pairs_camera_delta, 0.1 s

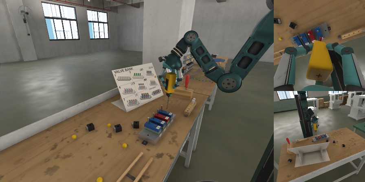R 179 -36 748, -2 92 40, 100 -1 7, 42, tips 0 -28 152, 27 15 152, -25 15 152. Base. Camera 493, 1 -93 -38

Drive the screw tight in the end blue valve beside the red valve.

position x=+6 y=+5 z=+8 rotation rx=+0.4 ry=+0.9 rz=+0.2 grip=-15 thumb thumb_x=+0 thumb_y=+23 thumb_z=-11 index index_x=-30 index_y=-17 index_z=-16 middle middle_x=+27 middle_y=-15 middle_z=-15 | base forward=+0 left=+0 turn_left=+0.0
